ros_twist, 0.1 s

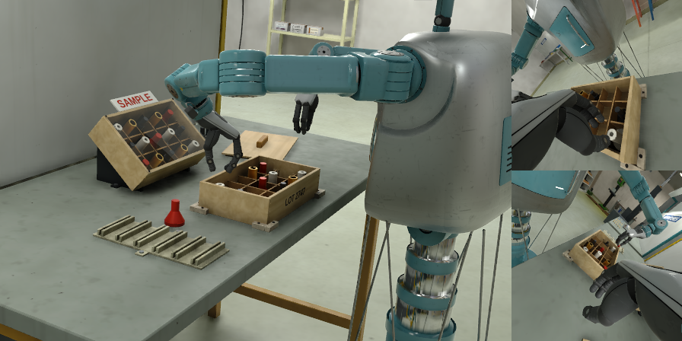R 487 -122 132, 0 0 -100, -18 98 0, 26, tips 15 26 124, 23 67 125, 6 67 125. L 439 303 112, 0 5 -100, 53 85 4, 24, tips 15 -27 124, 24 -66 125, 6 -66 125. Base. Camera -604 1565 628, 57 -76 -30, -78 -61 8

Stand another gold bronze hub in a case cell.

right_twist: {linear: {x: 0.000, y: 0.000, z: 0.000}, angular: {x: 0.00, y: 0.00, z: 0.00}}
right_gripper: {position: 0.025}
right_thumb: {thumb_x: 0.000, thumb_y: 0.000, thumb_z: 0.000}
right_index: {index_x: 0.000, index_y: 0.000, index_z: 0.000}
right_middle: {middle_x: 0.000, middle_y: 0.000, middle_z: 0.000}
left_twist: {linear: {x: 0.000, y: 0.000, z: 0.000}, angular: {x: 0.00, y: 0.00, z: 0.00}}
left_gripper: {position: 0.024}
left_thumb: {thumb_x: 0.000, thumb_y: 0.000, thumb_z: 0.000}
left_index: {index_x: 0.000, index_y: 0.000, index_z: 0.000}
left_middle: {middle_x: 0.000, middle_y: 0.000, middle_z: 0.000}
cmd_vel: {linear: {x: -0.002, y: -0.004}, angular: {z: 0.05}}
